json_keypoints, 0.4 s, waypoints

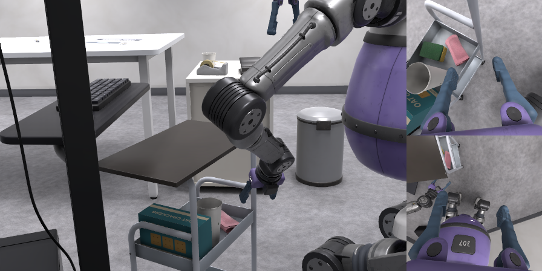R 445 23 887, 0 0 -100, 0 -100 0, 100. L 340 238 449, 57 -25 -78, -40 -91 -1, 72. Camera -547 1096 1019, 76 -58 -30, -61 -79 -4
{"right": {"points": [444.5, 22.8, 1007.4, 444.8, 83.0, 887.5, 444.5, -37.0, 887.3]}, "left": {"points": [271.3, 267.6, 542.4, 321.3, 195.9, 448.2, 358.6, 280.2, 448.9]}}

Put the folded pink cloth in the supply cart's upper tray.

{"right": {"points": [444.6, 22.6, 1007.4, 444.8, 82.8, 887.5, 444.6, -37.2, 887.3]}, "left": {"points": [249.0, 267.2, 584.0, 276.8, 191.7, 483.7, 326.9, 269.1, 481.7]}}
